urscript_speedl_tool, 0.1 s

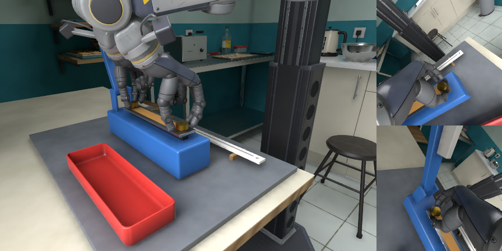R -143 170 596, 0 100 0, 31 0 95, 35, tips 15 22 125, 24 72 125, 6 72 125, -10 40 67, -21 39 59. L -15 171 443, 0 100 0, -79 0 -62, 35, tips 15 -22 124, 24 -72 125, 6 -72 125, -10 -40 67, -22 -39 59. Base. Camera 286, -1 38 93, 100 1 0

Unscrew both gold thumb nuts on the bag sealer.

speedl(in_tool([0.006, 0.004, 0.010, 0.00, 0.00, 0.00]), a=5) # right
rq_move(186) # right
set_thumb([0.000, 0.030, 0.000]) # right
set_index([0.000, -0.030, 0.000]) # right
set_middle([0.000, -0.030, 0.000]) # right
set_ring([0.000, 0.000, 0.000]) # right
set_little([0.000, 0.000, 0.000]) # right
speedl(in_tool([0.003, -0.011, 0.010, 0.00, 0.00, 0.00]), a=5) # left
rq_move(179) # left
set_thumb([0.000, -0.030, 0.000]) # left
set_index([0.000, 0.030, 0.000]) # left
set_middle([0.000, 0.030, 0.000]) # left
set_ring([0.000, 0.000, 0.000]) # left
set_little([0.000, 0.000, 0.000]) # left
set_base([0.000, 0.000, 0.00])
